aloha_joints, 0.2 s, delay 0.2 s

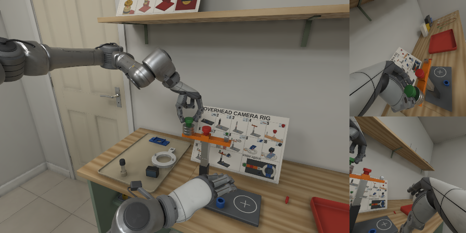R joints 32 17 -49 85 -27 -21 86, 709 78 224, 46 59 -66, 75 14 64, 104, tips 9 -10 133, 25 112 135, 6 113 135, -11 113 131. L joints 59 72 -62 119 47 -81 88, 656 337 333, 0 -2 -100, -92 -40 1, 34, tips 14 -26 134, 25 -76 135, 7 -75 135, -11 -43 71. Torso joints 859. Base. Camera 640 -343 624, -5 92 -38, 100 5 -1
[1.023, 1.254, -1.086, 2.081, 0.826, -1.412, 1.535, 0.33, 0.014, -0.026, 0.134, 0.025, -0.076, 0.135, 0.007, -0.075, 0.135, -0.011, -0.043, 0.071, 0.560, 0.298, -0.862, 1.476, -0.479, -0.370, 1.507, 1.00, 0.009, -0.010, 0.133, 0.025, 0.112, 0.135, 0.006, 0.113, 0.135, -0.011, 0.113, 0.131, 0.859, 0.000, 0.000, 0.000]

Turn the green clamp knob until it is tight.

[1.064, 1.130, -1.080, 2.032, 0.840, -1.758, 1.902, 0.29, 0.015, -0.024, 0.134, 0.025, -0.070, 0.135, 0.007, -0.069, 0.135, -0.011, -0.043, 0.071, 0.559, 0.297, -0.863, 1.479, -0.480, -0.373, 1.506, 1.00, 0.009, -0.010, 0.133, 0.025, 0.112, 0.135, 0.007, 0.113, 0.135, -0.011, 0.113, 0.131, 0.859, 0.000, 0.000, 0.000]
